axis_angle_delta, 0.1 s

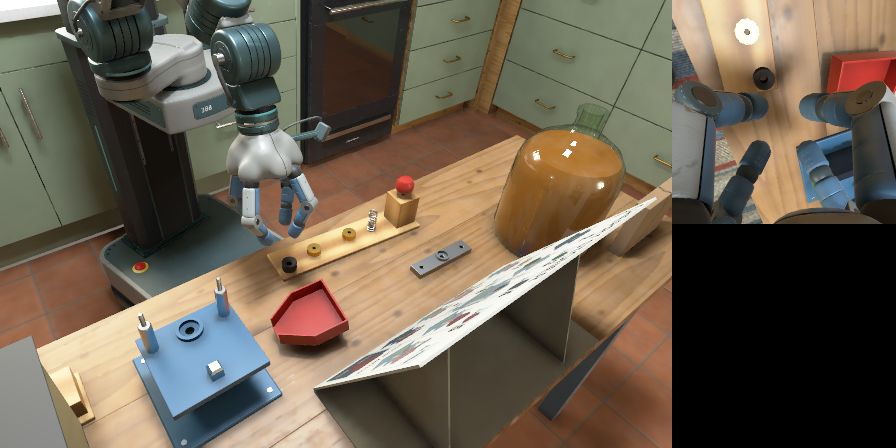R 581 -224 855, 24 -8 -97, 29 -94 15, 43, tips 0 -31 157, 31 0 157, 0 31 156, -31 0 157. Base. Camera 977 -618 1354, -43 61 -66, 79 61 5

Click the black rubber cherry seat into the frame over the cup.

position: 0.7 1.4 -2.2; rotation: 0.22 0.90 0.37 12.0; gripper: 3.5; thumb: 0.0 0.5 -0.1; index: -0.8 0.0 -0.2; middle: 0.0 -0.7 -0.2; ring: 0.8 0.0 -0.2
base: 0.0 0.0 0.0
